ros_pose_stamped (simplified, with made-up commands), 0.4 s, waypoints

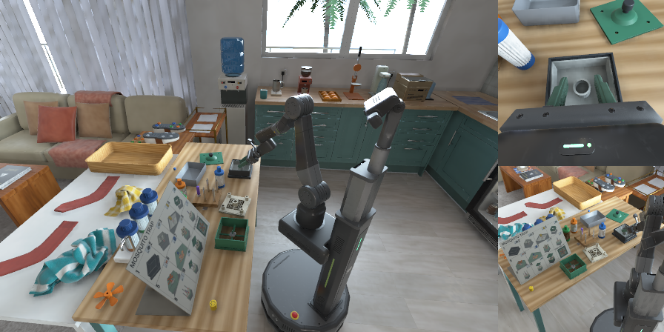R 573 59 66, 55 52 -65, 69 -73 0, 46. Base. Camera -425 845 876, 64 -55 -55, -65 -76 0
pose: {position: {x: 0.5733, y: 0.0594, z: 0.0659}, orientation: {x: -0.844, y: -0.335, z: -0.389, w: 0.155}}
gripper: {position: 0.0458}
base: {forward: 0.0000, left: 0.0000, turn_left: 0.000}

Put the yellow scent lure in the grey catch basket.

pose: {position: {x: 0.5337, y: 0.1002, z: 0.1010}, orientation: {x: -0.824, y: -0.383, z: -0.379, w: 0.178}}
gripper: {position: 0.0433}
